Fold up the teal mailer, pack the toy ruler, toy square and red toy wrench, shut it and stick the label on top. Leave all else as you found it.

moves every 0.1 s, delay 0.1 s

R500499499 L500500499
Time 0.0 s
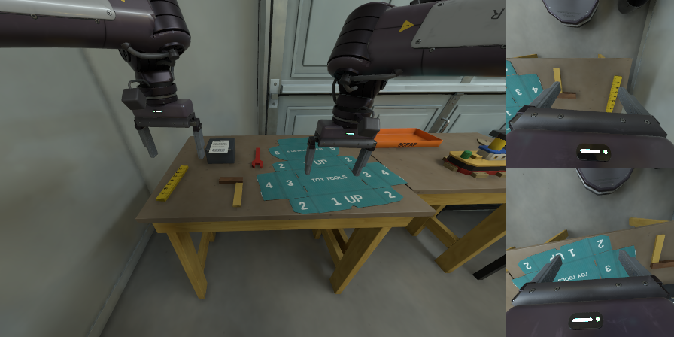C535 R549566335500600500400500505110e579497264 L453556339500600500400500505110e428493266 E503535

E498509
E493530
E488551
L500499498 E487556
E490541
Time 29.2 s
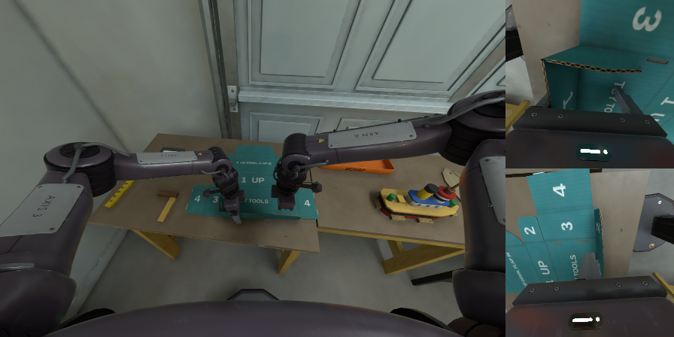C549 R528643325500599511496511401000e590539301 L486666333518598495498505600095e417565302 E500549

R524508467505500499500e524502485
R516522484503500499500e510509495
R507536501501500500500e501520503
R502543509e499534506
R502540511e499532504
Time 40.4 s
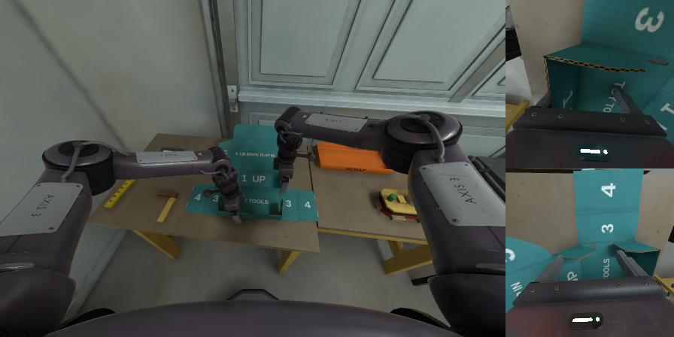C549 R530647355500600493496493400101e573551307 L486666333518598496498505600096e417564302 E500549

R500510476497500500500
R501511483
R501511490496499500500
hold
hold
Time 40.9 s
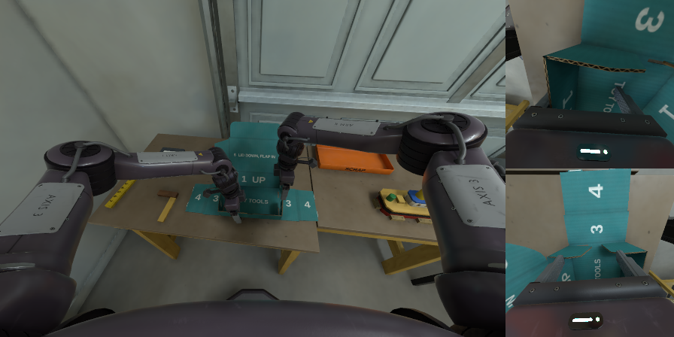C549 R530647350500600496496496400100e580550306 L486666333518598496498505600096e417564303 E500549

R501511489495502500500
R501512483495504500500
R502513481
R501514481
R501514482
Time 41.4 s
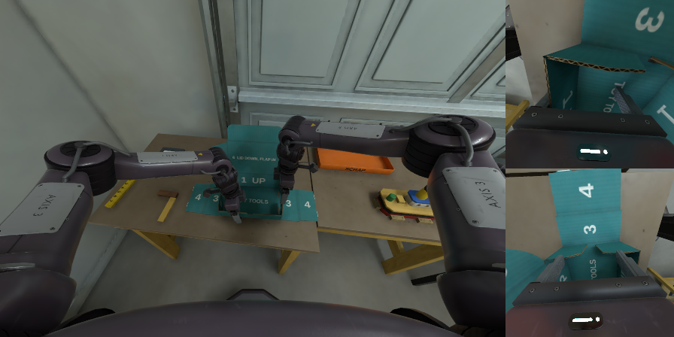C549 R530648345499600496493496400100e583551305 L486666333518598496498505600096e417564303 E500549

R501514485
R500513490500500500500
R499514492504500499500
R497516493504500499500
R496517494501500499486
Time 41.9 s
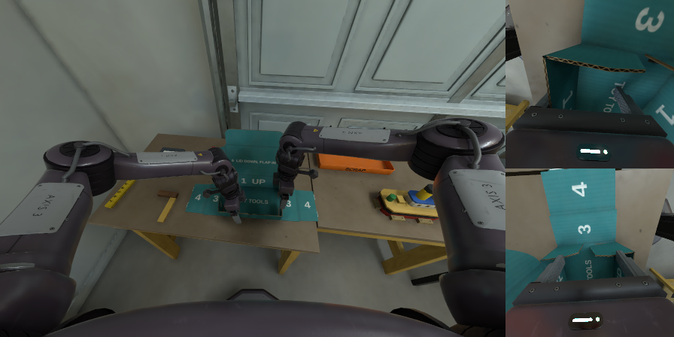C549 R529649341499600500493500400099e586552304 L486666333518598496498504600096e417564302 E500549

R498518497
R501518501
hold
R504516500
hold
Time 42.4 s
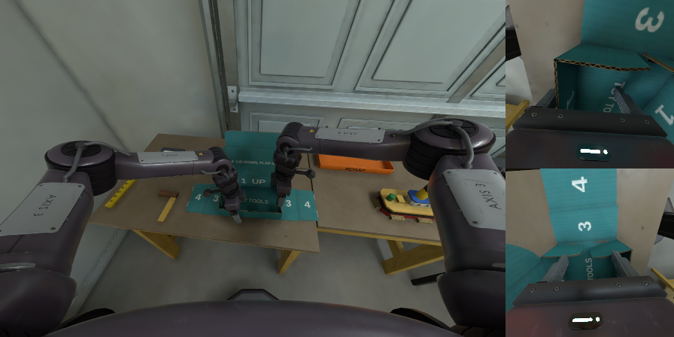C549 R527649342500600500493500400084e584552305 L486666334518598496498505600096e418564303 E500549

hold
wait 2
R503515499499500500494 L499508495494500500504
L499501495
L499494496
L499485496496502501500
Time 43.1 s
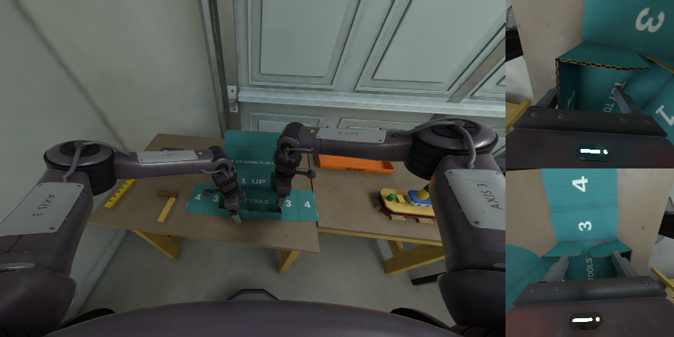C549 R527649342499600501493501400079e584552304 L485665332518598493498507600096e417564302 E500549

R504513498499500499500 L498465501502509506500
L493450504507518510460
L485450507508525511460
L476460509507529509460e497462497
L464478511504532505460
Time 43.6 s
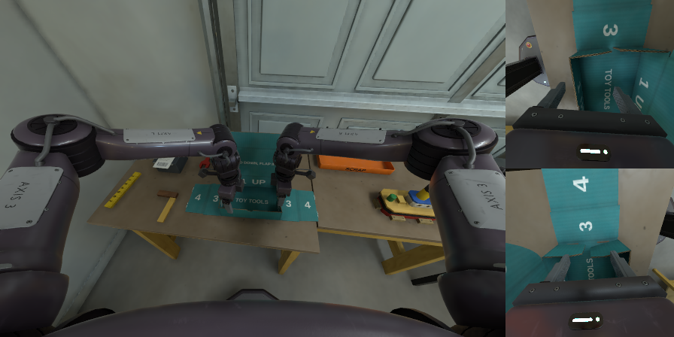C549 R527649341500600501493501400077e584552304 L480644334503600499527501596085e418551303 E500549

L454492512501535502460
L449499512500537500460
L449501513500537500460
L449505513500537501460
L449509513500537501460e484493488
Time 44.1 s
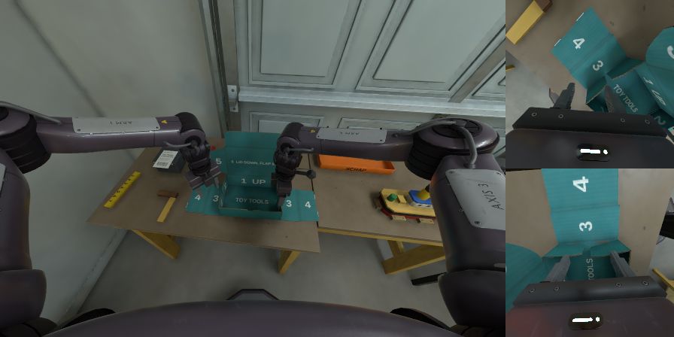C549 R527649341500600501493501400077e585552304 L454640340500600501581499559049e406540296 E500549

L449516514500535500460e483504489
L450524514500533500472e485515492
L455532511500529501500e490522496
L465535509500523501500e496522500
L481537506500514500500e501522504
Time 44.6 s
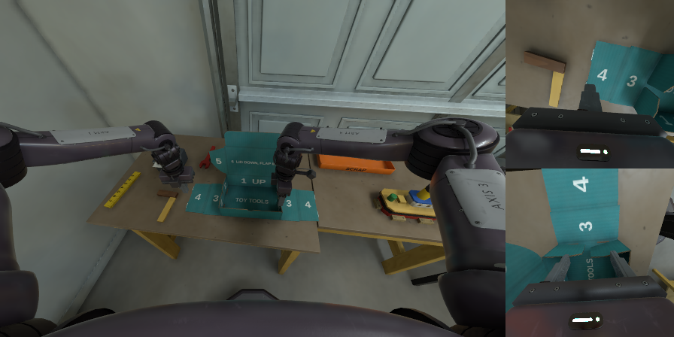C549 R527649341500600501493501400077e585552304 L428653346500600500600500502000e397544290 E500549

L495535503500506500500
Re497506502 L502522500e503519503
L502507500
hold
hold
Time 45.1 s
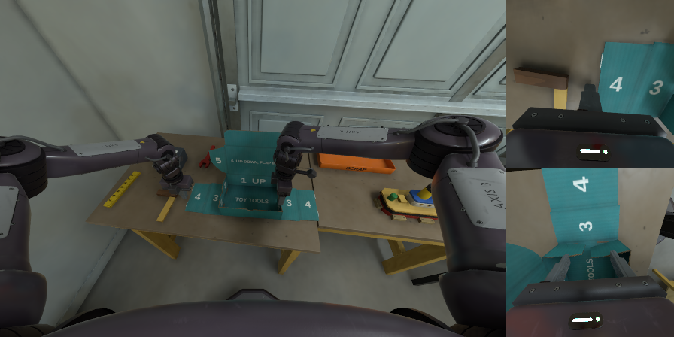C549 R527648341500600501493501400077e585551304 L424664347500600500600500494000e398553291 E500549

hold
hold
L502500500
L503500501
hold
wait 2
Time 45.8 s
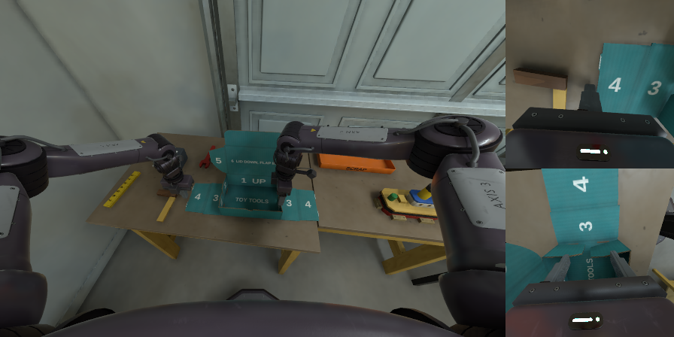C549 R527648341500600501493501400077e585551304 L425664348500600500600500494000e398553292 E500549

L502506500
L503512500
L507509499
L511502499
L510498500500501500500
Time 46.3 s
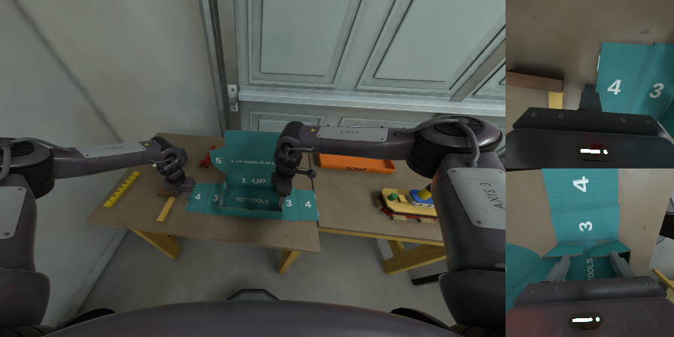C549 R527648341500600501493501400077e585551304 L426666348500600500600500494000e399555293 E500549

L507493500
L507485500
L508479500
L509476500
L511474500
